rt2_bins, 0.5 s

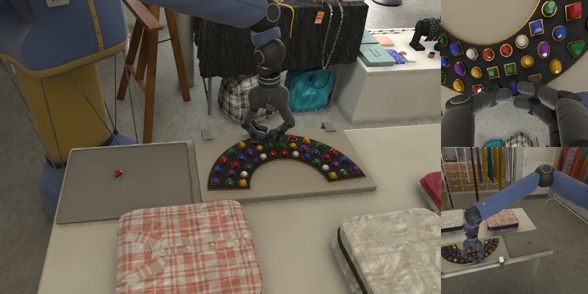R 837 189 15, 7 5 -100, -79 -61 -9, 4, tips 0 -16 159, 15 14 161, -15 9 159. Base. Camera 1338 -530 725, -52 54 -66, 70 71 3

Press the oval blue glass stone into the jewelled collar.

0 128 128 133 120 138 126 235 128 127 128 128 129 128 128 133 129 128 128 128
